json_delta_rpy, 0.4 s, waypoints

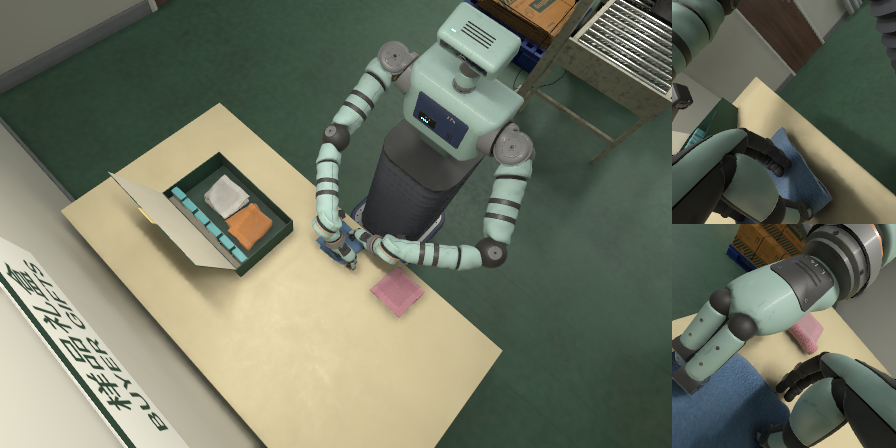R 562 55 26, 0 -7 -100, -1 100 -7, 38, tips 13 14 105, 18 65 106, 3 65 105. L 481 52 27, 0 -7 -100, 0 100 -7, 39, tips 13 -14 105, 17 -65 105, 4 -65 105. Base. Camera 949 259 1257, -34 -23 -91, -69 72 7

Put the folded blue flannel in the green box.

{"right": {"position": {"x": -0.1, "y": -0.7, "z": -3.1}, "rotation": {"roll": 0.1, "pitch": 0.0, "yaw": 0.0}, "grip": 0.37, "thumb": {"thumb_x": 0.1, "thumb_y": 7.3, "thumb_z": -1.0}, "index": {"index_x": 0.0, "index_y": -5.0, "index_z": -1.0}, "middle": {"middle_x": 1.0, "middle_y": -3.0, "middle_z": -1.0}}, "left": {"position": {"x": 0.2, "y": -0.2, "z": -2.1}, "rotation": {"roll": 0.1, "pitch": 0.1, "yaw": 0.0}, "grip": 0.34, "thumb": {"thumb_x": 0.0, "thumb_y": -11.0, "thumb_z": -2.0}, "index": {"index_x": 0.0, "index_y": 6.0, "index_z": -1.0}, "middle": {"middle_x": 0.0, "middle_y": 3.1, "middle_z": -1.0}}, "base": {"forward": 0.1, "left": -0.1, "turn_left": 0.0}}
